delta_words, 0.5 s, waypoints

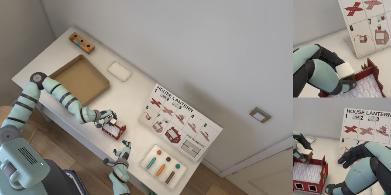R -43 1358 347, -41 74 54, 73 -9 68, 46, tips 13 10 104, 18 68 105, 3 69 105. L -86 1413 498, 41 86 -30, -55 -3 -83, 20, tips 13 -22 105, 18 -55 105, 3 -55 105. Base. Camera 1549, 6 91 42, 100 -7 0

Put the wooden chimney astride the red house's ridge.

R right 0 tipaway 0 open 1t500499500i500500500m500501500 L down 1 tipaway 0 open 16t500510500i500491500m500490500 B500500499
